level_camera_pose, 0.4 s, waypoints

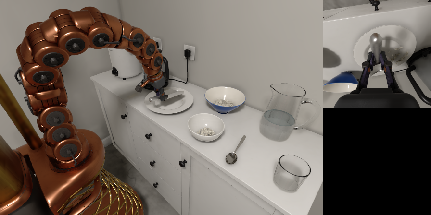R -36 475 779, 12 96 24, -61 -12 78, 17. Camera 570, -4 57 82, 100 7 0
R491619445512596524439488578017

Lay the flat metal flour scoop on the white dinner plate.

R489621449510595529438483577000
